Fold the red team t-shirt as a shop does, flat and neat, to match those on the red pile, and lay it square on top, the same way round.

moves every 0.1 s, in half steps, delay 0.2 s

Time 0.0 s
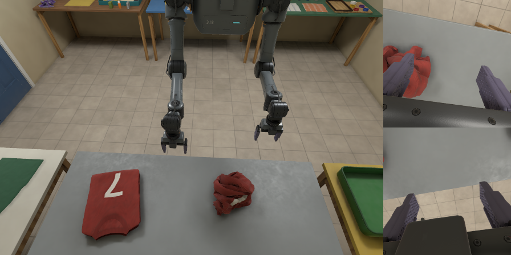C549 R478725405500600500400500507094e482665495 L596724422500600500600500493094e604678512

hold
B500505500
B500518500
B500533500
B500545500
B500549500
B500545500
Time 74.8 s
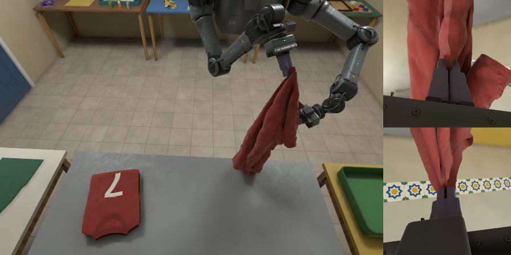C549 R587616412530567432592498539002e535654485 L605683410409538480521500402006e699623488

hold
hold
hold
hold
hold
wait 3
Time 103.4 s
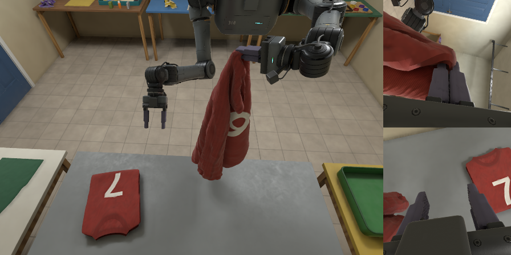C549 R461669396495571430400500506060e518667496 L535588405421521557483402512006e623581452

R500514500e499516503 L500512500e497516499
R500526500e498530501 L500524500e496530500
R500536500e498540501 L500536500e497540499
R500542500e501542502 L500544500e500544500
R500554500e505544504 L500554500e502548499
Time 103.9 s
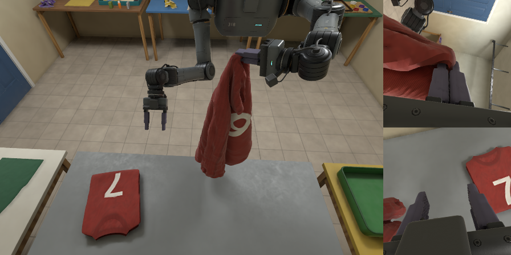C549 R461673396495571430400500507060e518673497 L535592405421521557483402512006e623586452

R500552500e505544504 L500550500e502548499
R500546500e501544502 L500546500e502546499
R499540498e501542502 L500542500e500544500
R500540500e500542500 L500540500e500542500
R500540500e499542503 L500538500e498542501
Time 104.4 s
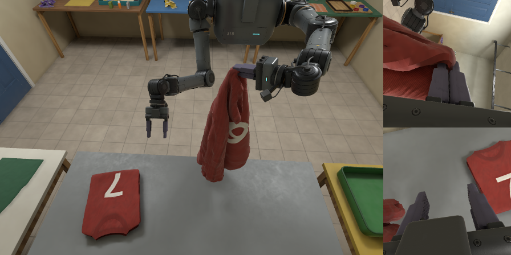C549 R461687396495571430400500507060e518685497 L535606405421521557483402512006e623599452

R500540500e499542503 L500538500e498542501
R500542500e501542502 L500542500e500542500
R500540500e500540500 L500542500e500542500
R500540500e500540500 L500540500e500542500
R499540498e500542500 L500540500e500542500
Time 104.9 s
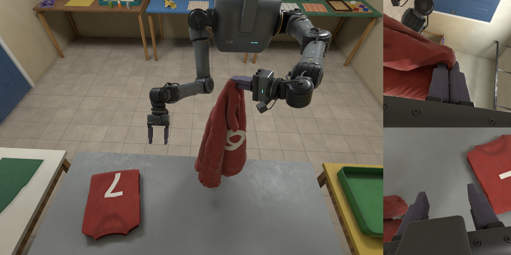C549 R461699396495571430400500507060e518697497 L535617405421521557483402512006e623611452

R500540500e500542500 L500540500e500542500
R500538500e500542500 L500536500e498540501
R500532500e499540498 L500530500e496538500
R500520500e497530499 L500520500e496526500
Re498512501 Le498510501
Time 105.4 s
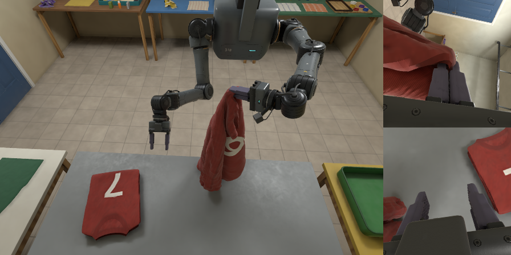C549 R461710396495571430400500507060e518709497 L535628405421521557483402512006e623622452

hold
hold
hold
hold
hold
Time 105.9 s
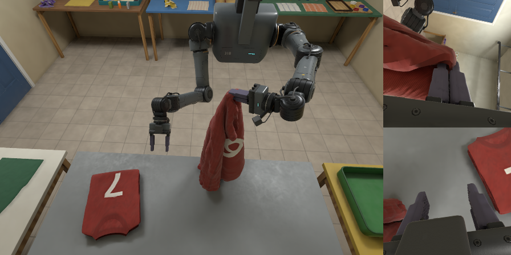C549 R461711396495571430400500507060e518710497 L535630405421521557483402512006e623623452

hold
hold
L513508499
L527516495500498500500
L543524493
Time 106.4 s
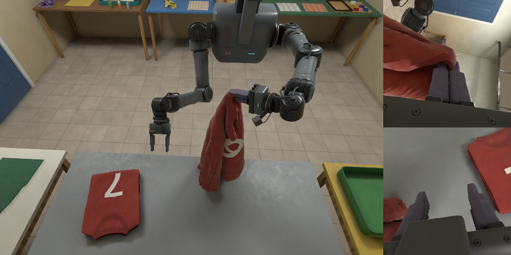C549 R461711396495571430400500507060e518710497 L535630405421521557483402512006e624624452

L551530493500496500500
L556534492
L556534492500496500500
L554534493500496500500
L554534493500496500500
